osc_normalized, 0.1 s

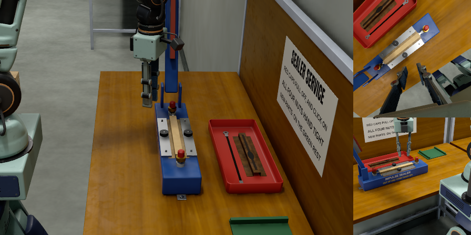R 386 195 197, 1 0 -100, -38 -93 -1, 32. Base. Camera 324 -1057 806, 9 88 -47, 100 -9 4

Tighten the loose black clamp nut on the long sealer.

[-0.088, -0.023, 0.084, 0.000, 0.000, 0.000, 0.53, 0.000, 0.000, 0.000]
